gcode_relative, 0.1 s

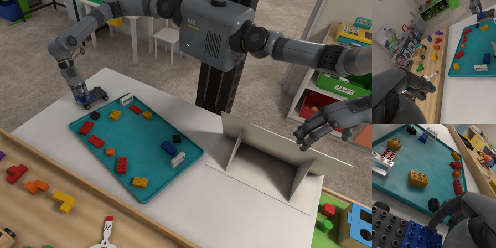R 529 -359 814, -3 1 -100, 33 94 0, 36, tips 17 10 124, 27 82 125, 6 44 75, -13 40 67. L 462 559 1162, 0 0 -100, -62 78 0, 96, tips 17 13 122, 29 -106 123, 6 -107 125, -18 -107 121. Base. Camera 1008 502 1607, -59 -36 -72, -59 80 8

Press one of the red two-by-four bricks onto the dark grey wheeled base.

T1 G91 G1 X1.2 Y1.6 Z7.9 A0.0 B0.0 C-0.5 S35.2
T1 M100 (thumb) 0.0 1.4 0.1
T1 M100 (index) -0.2 -1.8 0.0
